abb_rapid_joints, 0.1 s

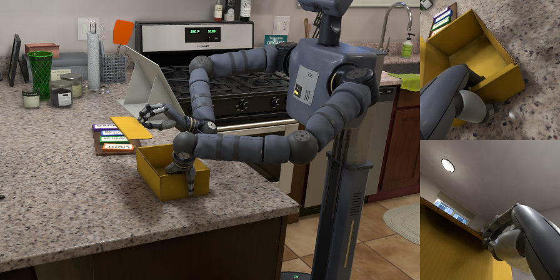R joints 83 13 -116 88 -30 -90 121, 681 -3 195, 96 0 -27, 27 -1 96, 0, tips 16 45 122, 21 57 125, 4 62 125, -13 56 121, -27 57 110. L joints 66 29 -67 59 102 -82 -62, 579 145 21, -19 3 -98, 0 100 3, 5, tips 19 -37 124, 21 -56 125, 4 -57 125, -12 -56 121, -28 -54 109. Torso joints 757. Base. Camera 1085 1506 735, -36 -86 -35, -93 36 6
T_ROB_R: MoveAbsJ [83.1,12.8,-116.4,88.1,-30.4,-90.3,120.6], vmax, fine, tool0;
T_ROB_R: g_MoveTo 0.0;
T_ROB_R: Set_thumb [15.6,44.7,122.4];
T_ROB_R: Set_index [21.0,56.6,124.9];
T_ROB_R: Set_middle [4.0,62.2,124.5];
T_ROB_R: Set_ring [-12.8,55.5,121.4];
T_ROB_R: Set_little [-27.4,57.3,109.6];
T_ROB_L: MoveAbsJ [66.1,28.6,-66.8,59.5,102.4,-81.5,-62.4], vmax, fine, tool0;
T_ROB_L: g_MoveTo 4.6;
T_ROB_L: Set_thumb [18.5,-37.0,123.9];
T_ROB_L: Set_index [20.7,-56.4,125.4];
T_ROB_L: Set_middle [4.4,-56.8,124.9];
T_ROB_L: Set_ring [-12.3,-55.9,120.6];
T_ROB_L: Set_little [-27.7,-54.4,108.6];
Set_torso [756.9];
Set_base [0.0,0.0,0.0];

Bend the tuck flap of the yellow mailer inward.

T_ROB_R: MoveAbsJ [83.0,12.7,-116.4,87.6,-30.2,-89.9,120.6], vmax, fine, tool0;
T_ROB_R: Set_thumb [16.6,57.7,117.3];
T_ROB_R: Set_index [20.2,48.1,122.0];
T_ROB_R: Set_middle [4.0,59.5,123.5];
T_ROB_R: Set_ring [-12.8,55.6,121.4];
T_ROB_R: Set_little [-27.5,57.4,109.6];
T_ROB_L: MoveAbsJ [66.0,28.5,-66.9,59.0,102.3,-81.5,-62.8], vmax, fine, tool0;
T_ROB_L: g_MoveTo 0.0;
T_ROB_L: Set_thumb [19.2,-50.5,119.3];
T_ROB_L: Set_index [20.0,-44.4,121.1];
T_ROB_L: Set_middle [4.5,-55.1,124.3];
T_ROB_L: Set_ring [-12.0,-54.5,119.6];
T_ROB_L: Set_little [-27.7,-54.2,108.5];
Set_base [0.1,0.0,0.0];
